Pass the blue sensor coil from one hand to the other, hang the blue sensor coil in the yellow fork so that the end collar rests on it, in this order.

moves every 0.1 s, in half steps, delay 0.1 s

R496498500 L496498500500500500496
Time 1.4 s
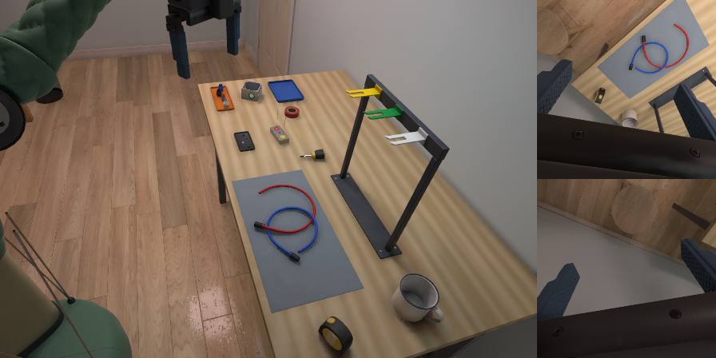C545 R426573271500600500560500580110e343540179 L480569389500600500560500580110e416540495

R502506506502502500500 L500506500
R510518512504506502497 L506520500500500500487
R519536523506510502500 L516544501
R529550533508514504497 L524566499500500500490
R536564543512518504500e555528516 L532584499
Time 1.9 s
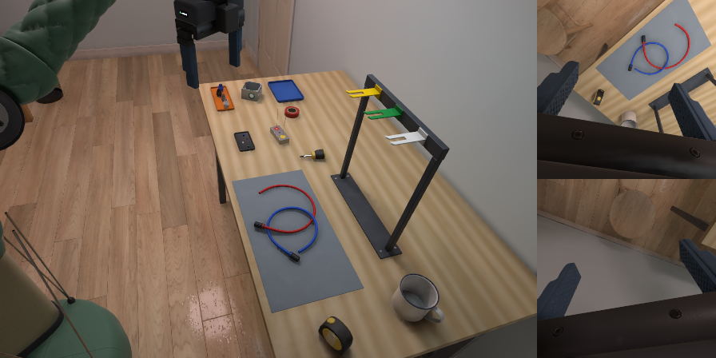C545 R429579275498600503564499577104e346541180 L482576390500600500560500580088e418543496

R544574550514520505500e561534518 L534596499500500498489
R544578552514522505500e565542519 L536600499
R544580554514522507495e567548519 L534598497500500498490
R544578552514522507500e565548521 L534598497
R544578552514522505497e563550523 L534596499500500500489
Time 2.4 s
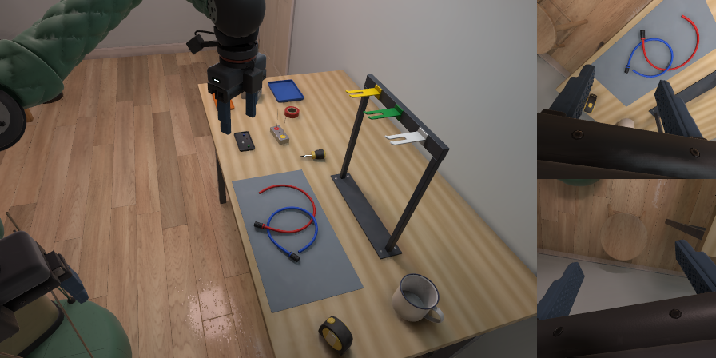C545 R442600288494599516578495563099e361550184 L493602389500600500560500580066e426553497

R546578552514522505500e563554523 L536598499
R548578552516522505500e561558524 L536600499500500498490
R546576552516522505500 L536598499500500498500
R546578554514522505495 L536598499500500500489
R548578554514524507500 L538598500
